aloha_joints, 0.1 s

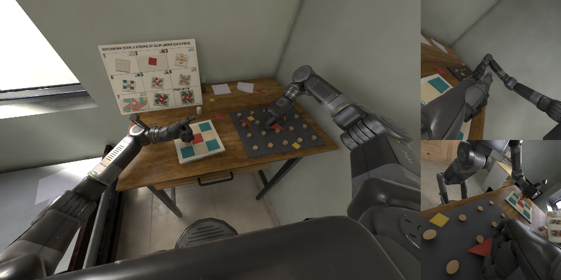R joints 67 51 -62 58 108 -103 -102, 462 -381 995, -5 -2 -100, -35 94 0, 27, tips 16 18 107, 16 77 108, 6 44 70, -10 40 63, -21 39 56. L joints 39 27 -49 82 141 -68 -5, 371 -12 1088, -79 -61 4, -61 78 -16, 0, tips 54 -100 78, 23 -47 56, 6 -37 54, -12 -35 50, -28 -38 62. Torso joints 388. Base. Head -10 52. Camera 67 -16 1473, 60 -11 -79, -17 -98 0
[0.688, 0.471, -0.847, 1.434, 2.469, -1.194, -0.089, 0.00, 0.054, -0.100, 0.078, 0.023, -0.047, 0.056, 0.006, -0.037, 0.054, -0.012, -0.035, 0.050, -0.028, -0.038, 0.062, 1.173, 0.888, -1.076, 1.007, 1.882, -1.803, -1.775, 0.28, 0.016, 0.018, 0.107, 0.016, 0.077, 0.108, 0.006, 0.044, 0.070, -0.010, 0.040, 0.063, -0.021, 0.039, 0.056, 0.388, 0.000, 0.000, 0.000, -0.176, 0.908]

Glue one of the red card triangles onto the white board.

[0.670, 0.485, -0.844, 1.453, 2.473, -1.189, -0.084, 0.00, 0.054, -0.100, 0.078, 0.023, -0.049, 0.055, 0.005, -0.041, 0.054, -0.013, -0.037, 0.047, -0.029, -0.040, 0.060, 1.201, 0.898, -1.097, 1.018, 1.902, -1.811, -1.760, 0.13, 0.016, 0.022, 0.106, 0.016, 0.072, 0.107, 0.006, 0.044, 0.067, -0.010, 0.040, 0.060, -0.020, 0.040, 0.054, 0.388, 0.000, 0.000, 0.000, -0.174, 0.905]
